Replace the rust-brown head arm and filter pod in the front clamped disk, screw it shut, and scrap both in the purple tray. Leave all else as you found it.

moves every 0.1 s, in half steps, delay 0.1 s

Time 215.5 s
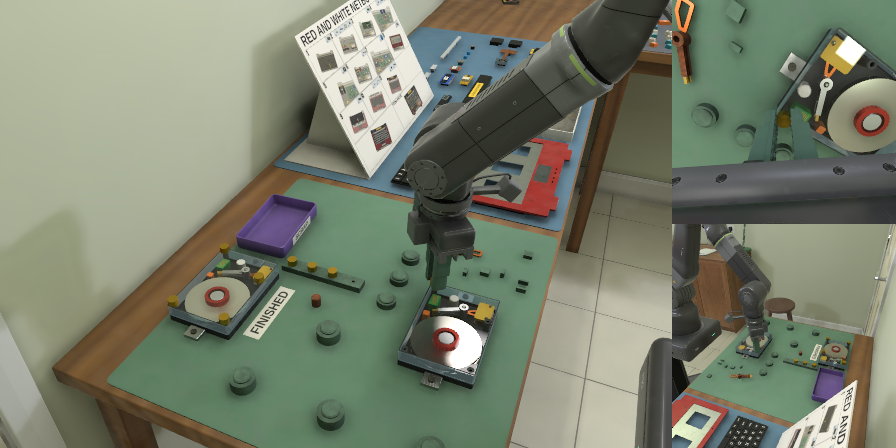C536 R534643410500600500511500401013e573509373

R502502498500624500500
R502502498500624500500
R502502498500624500500
R502502498500624500500
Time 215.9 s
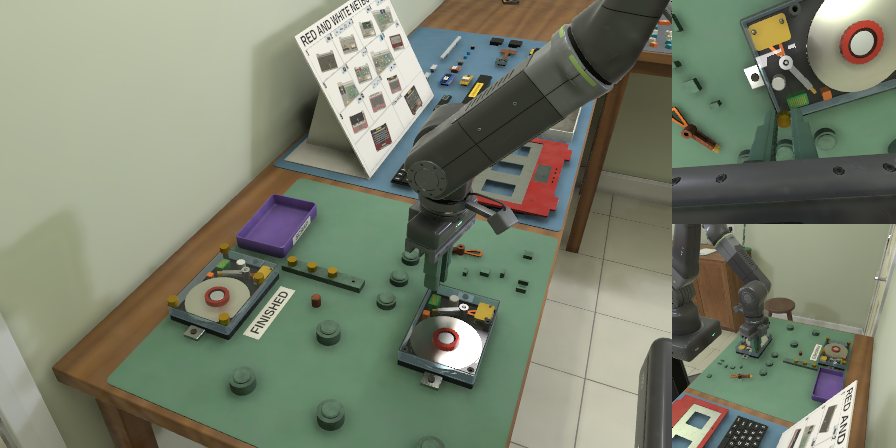C536 R534643410500600500429500430013e573509373

R502502498500622500500
R502502498500622500500
R502502498500624502500
R502502500500624502500
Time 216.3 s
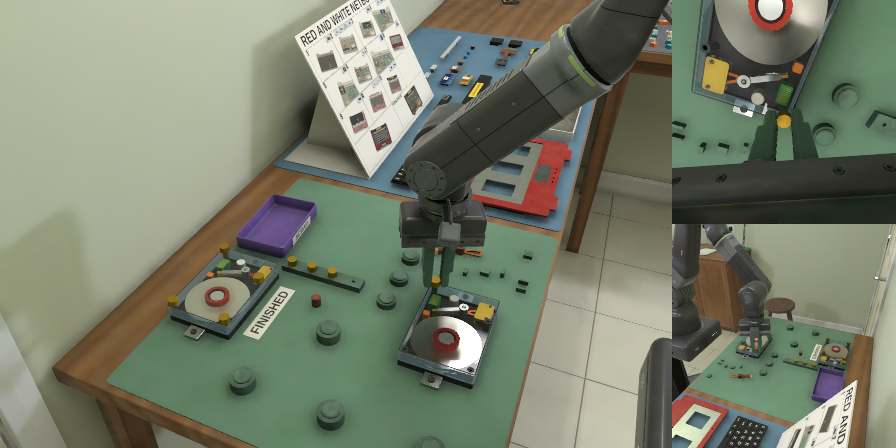C536 R534643410500600500403500522013e573509373

R502502500500624500500
R502502500500624500500
R502502498500624500500
R502502498500624500500
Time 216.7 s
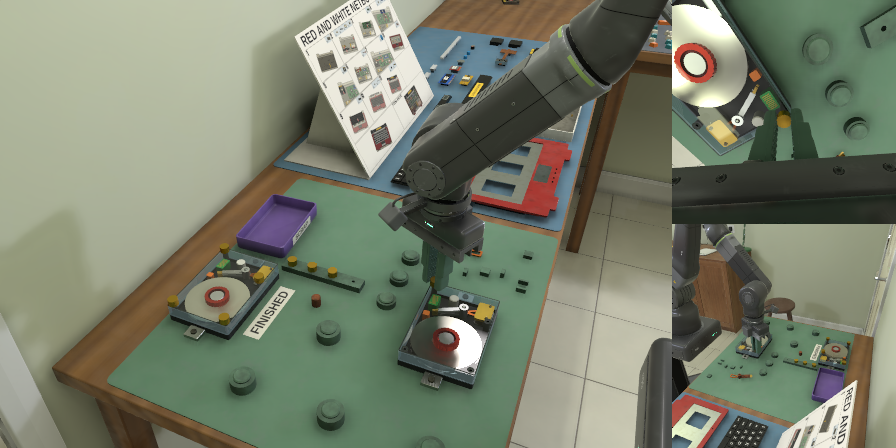C536 R534643410500600500447500585013e573509373

R502502498500614500510
R502502498500574500508
hold
hold
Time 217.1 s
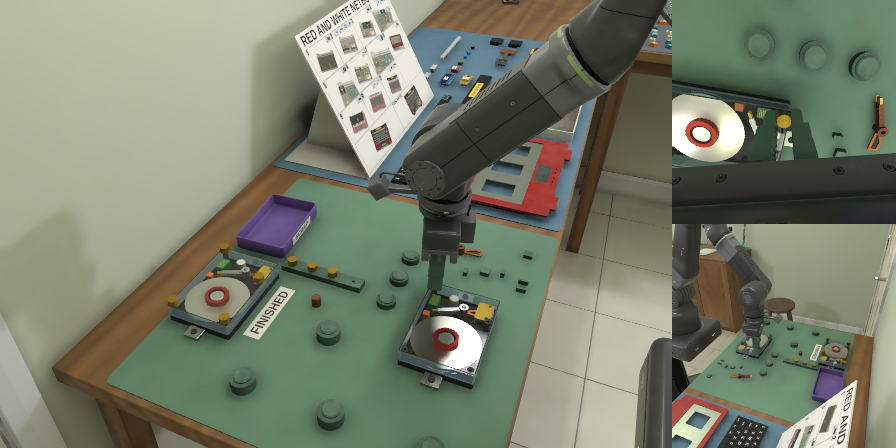C536 R534643410500600500519500598020e573510373

R502500500500492502500
R502498500500452502500
R502498500500406500500
R500498498500384500500
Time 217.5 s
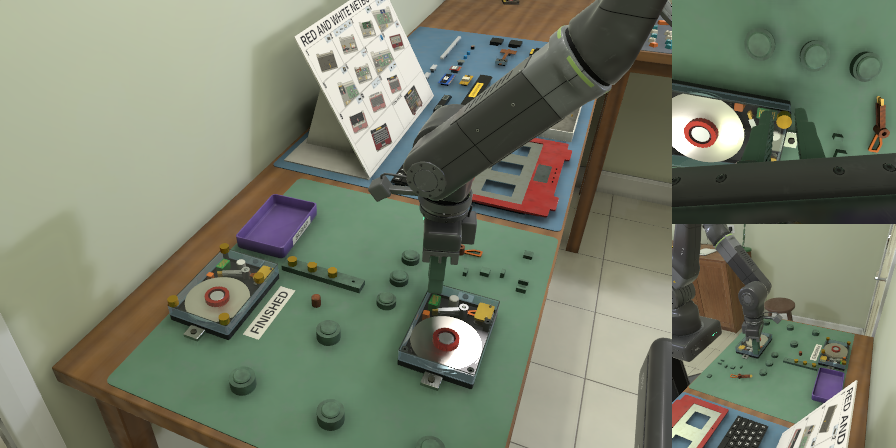C536 R534644410500600500507500600021e573510373

R500500498500380500500
R502498500500378500500
R502498500500378500500
R502498500500378500500
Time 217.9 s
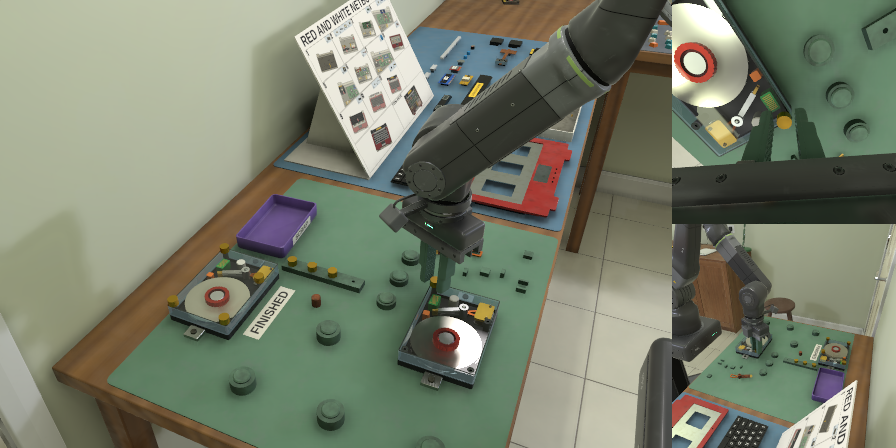C536 R534644410500600500421500561021e573510373

R502500498500378500500
R502500498500380500500
R502498500500380500500
R502498500500378500500
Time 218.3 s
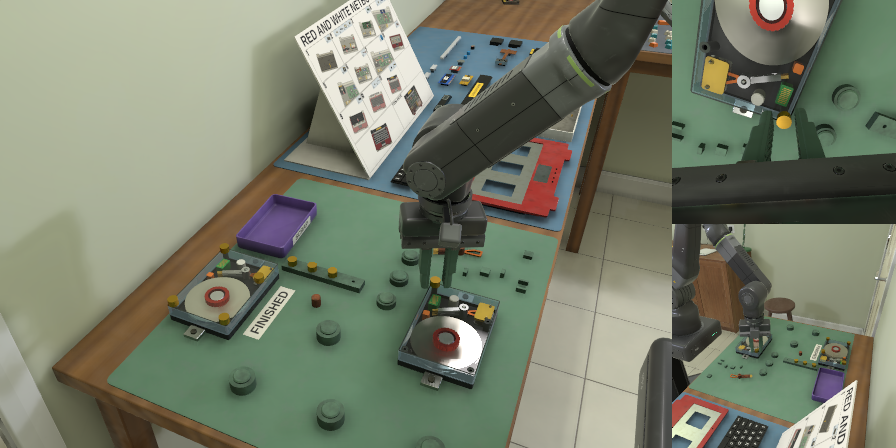C536 R534644410500600500403500478021e573510373

R502498500500378500500
R502500500500378500500
R502500500500380500500
R500498500500380500500
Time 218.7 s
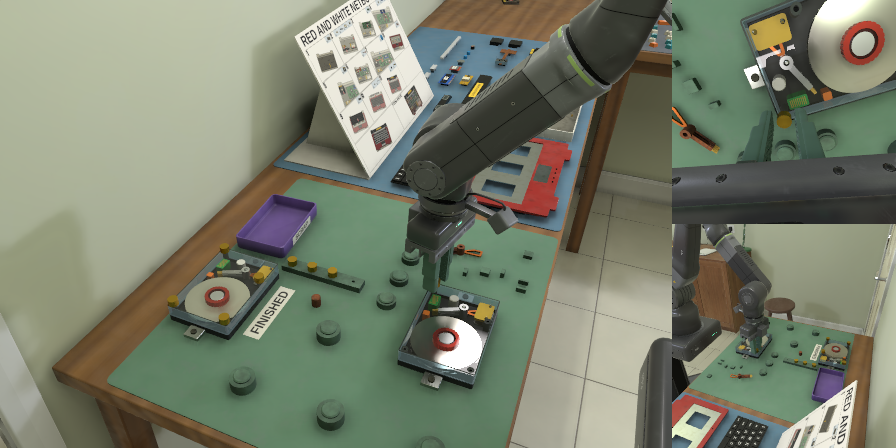C536 R534644410500600500447500415021e573510373

R500498498500378500500
R502498498500378500500
R502500498500378500500
R502498500500378500500
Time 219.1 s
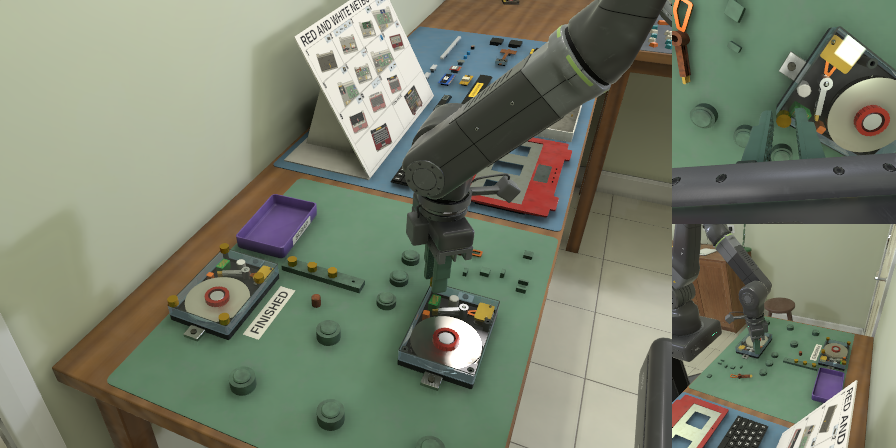C536 R534643410500600500532500405021e573510373

R502498500500380500500
R502498500500380502500
R500500498500378502500
R500500498500378500500
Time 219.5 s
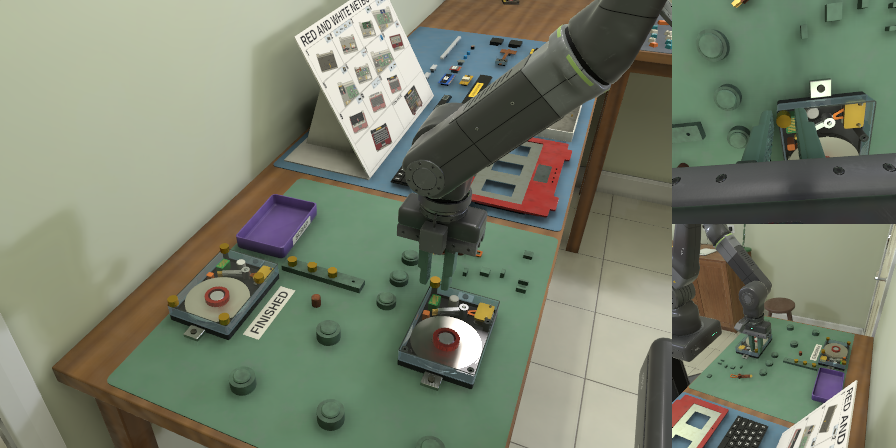C536 R534643410500600500594500466021e573510373

R502498500502378500500
R502498500500380500500
R502498500500386500479
R502500500500424500500
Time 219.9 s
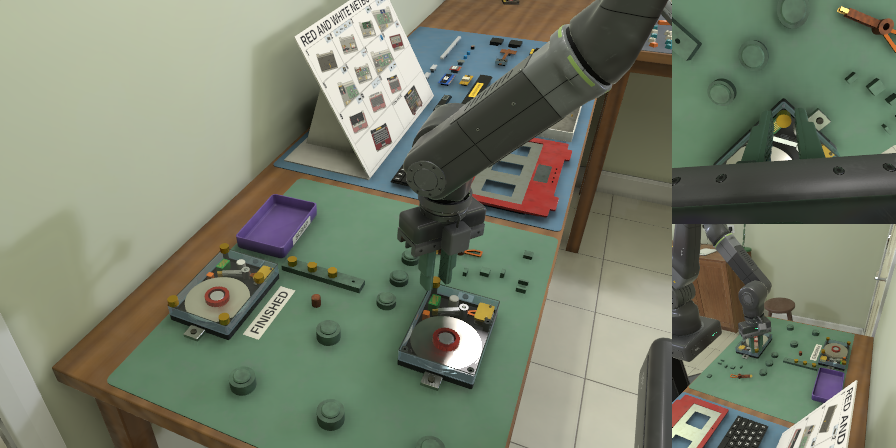C536 R534643410500600500586500552021e573510373

R502500498500466500500
hold
hold
hold
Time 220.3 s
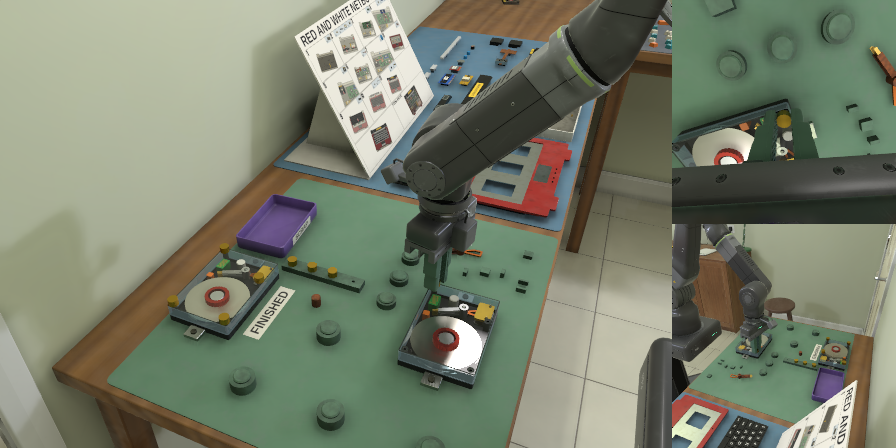C536 R534644410500600500562500578013e573510373

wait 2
R502498500500550502500
R502498500500600502500
R502498500500620500500
R502498500500620500500
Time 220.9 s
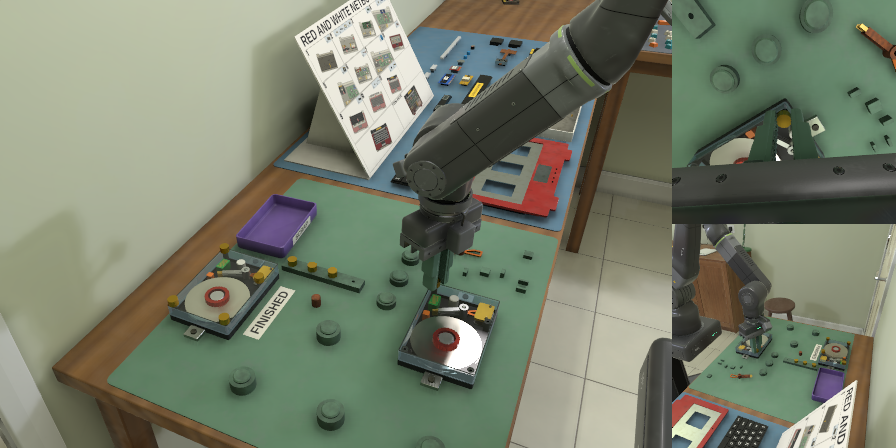C536 R534644410500600500586500552013e573510373

R502498500500622500500
R502498500500622500500
R502498500500622500500
R502498500500622500500
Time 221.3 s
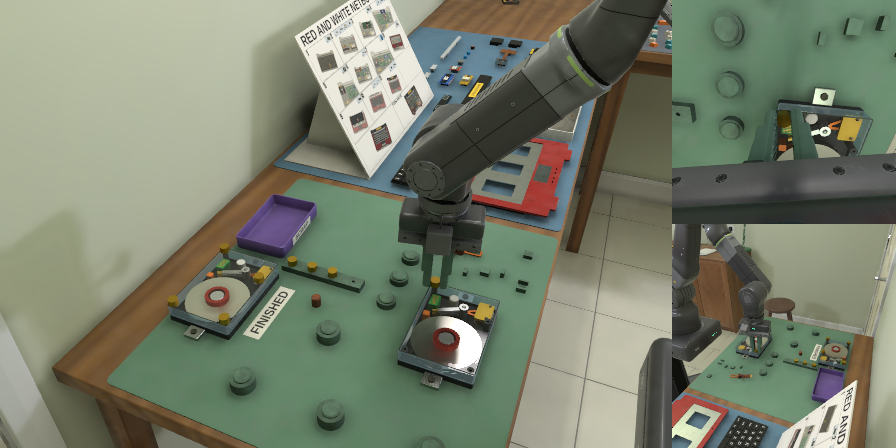C536 R534644410500600500594500466013e573510373

R502498500500622500500
R502498500500622500500
R502498500500622500500
R502498500500622500500
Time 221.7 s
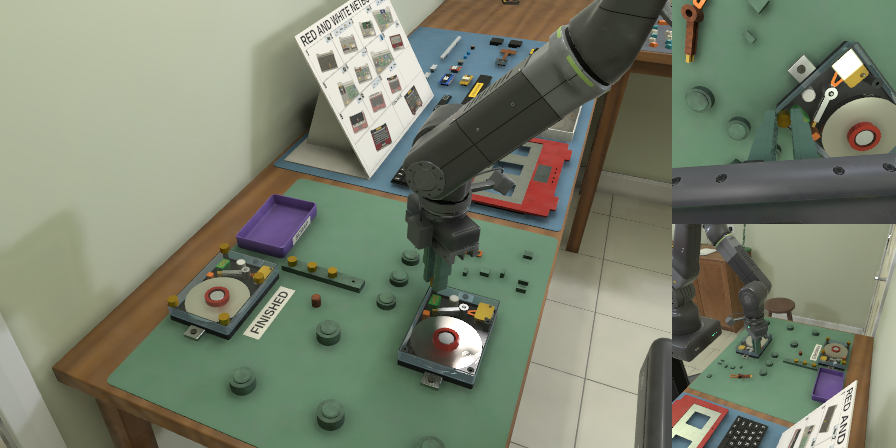C536 R534644410500600500532500405013e573510373

R502498498500622500500
R502498498500622500500
R502498498500622500500
R502498498500622500500
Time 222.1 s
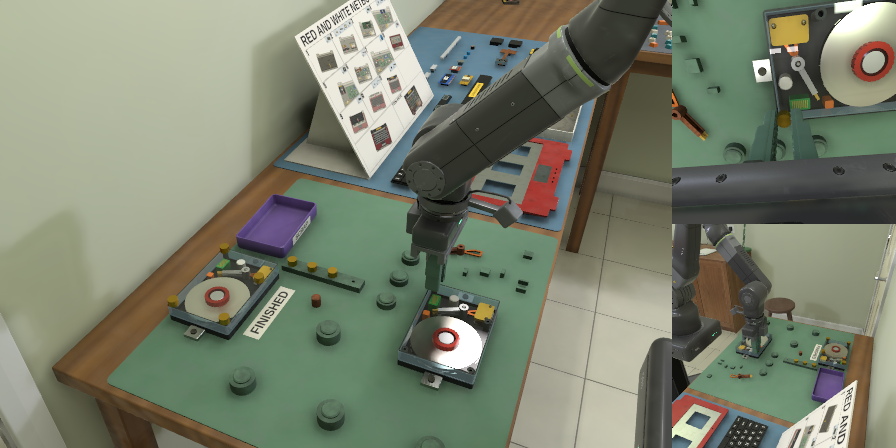C536 R534644410500600500437500422013e573510373

R502498498500622500500
R502498498500622500500
R502498498500622500500
R502498498500622500500
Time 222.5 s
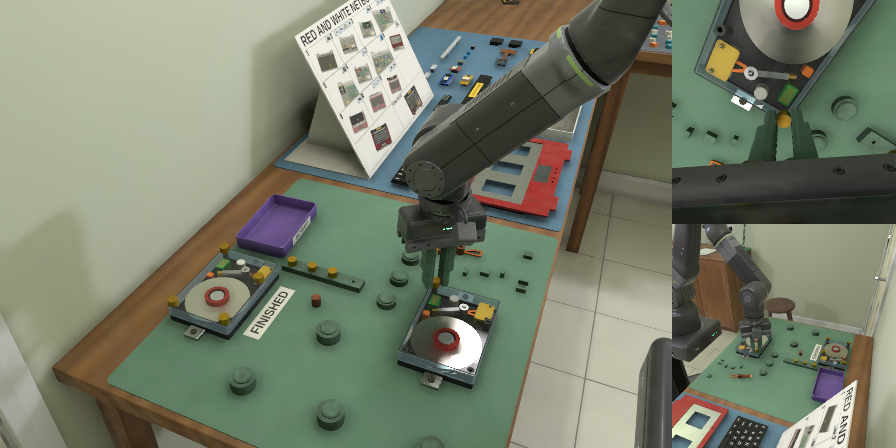C536 R534644410500600500401500490013e573510373

R502498498500622500500
R502498498500622500500
R502498498500622500500
R502498498500622500500
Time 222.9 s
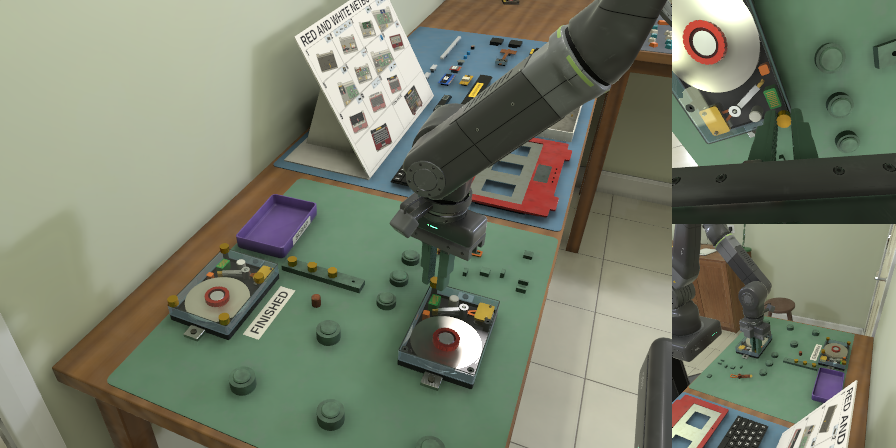C536 R534644410500600500430500571013e573510373

R502498498500622500500
R502498498500614500510
R500498498500572500508
R500498498500528500500
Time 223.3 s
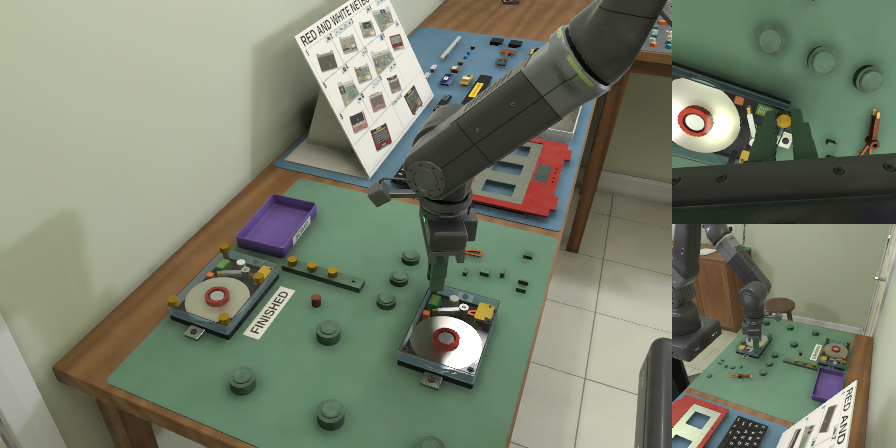C536 R534644410500600500510500600013e573510373

hold
hold
R502498500
R502498500500492500500
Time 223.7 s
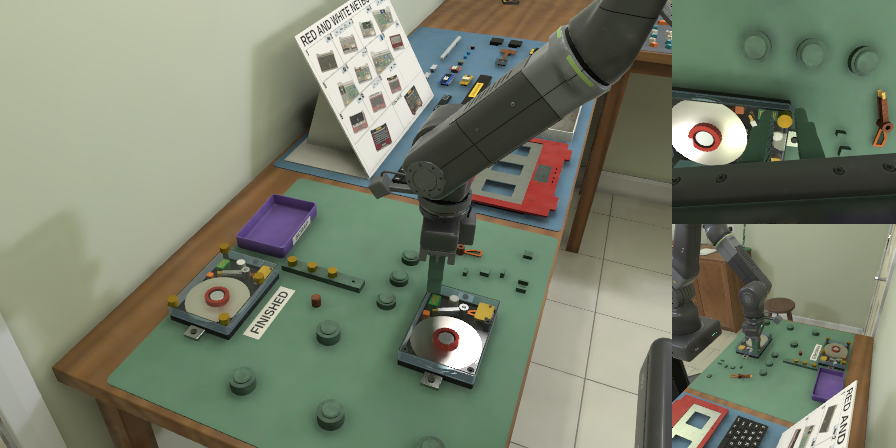C536 R533644410500600500522500598021e573510373

R502500500500450500500
R502500500500406500500
R502500500500384500500
R502498498500378500500
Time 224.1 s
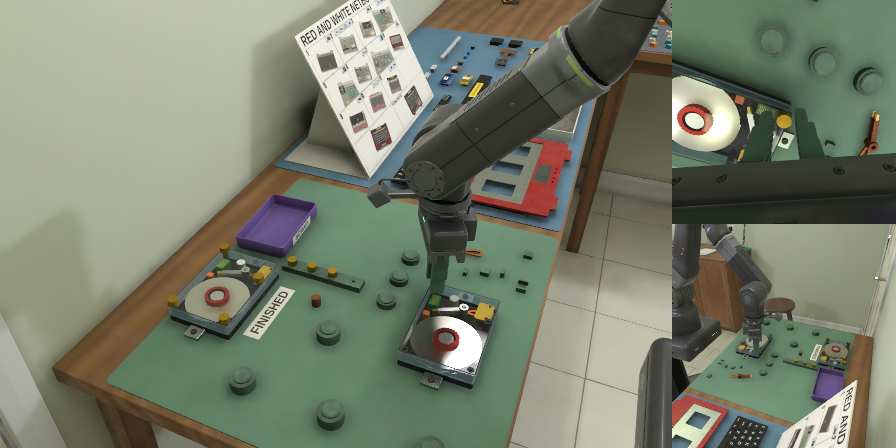C536 R534644410500600500477500597021e573510373

R502498498500378500500
R502498500500378500500
R502500500500378500500
R500500500500380500500
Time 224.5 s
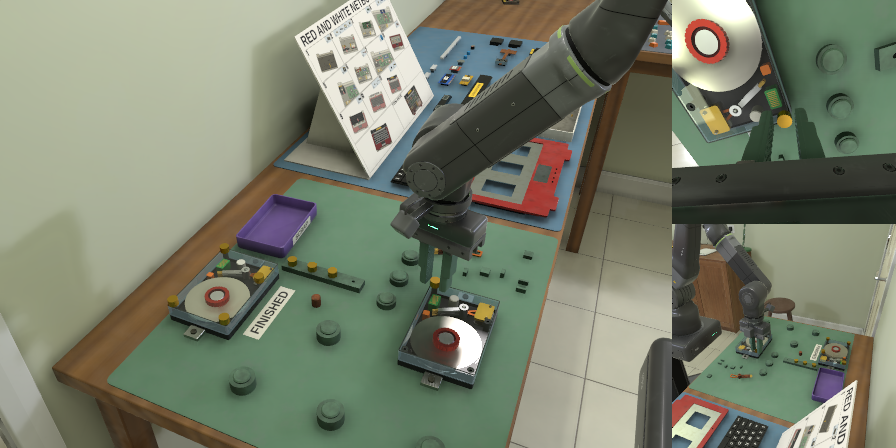C536 R534644410500600500415500552021e573510373

R500498498500380500500
R502498498500378500500
R502498500500378500500
R502500500500378500500
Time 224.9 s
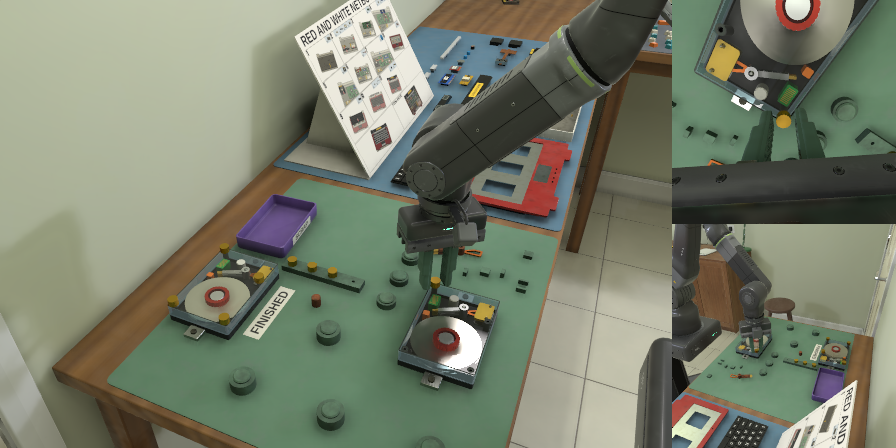C536 R534644410500600500406500466021e573510373

R502500500500380500500
R502498498500380500500
R500498498500378500500
R500498500500378500500
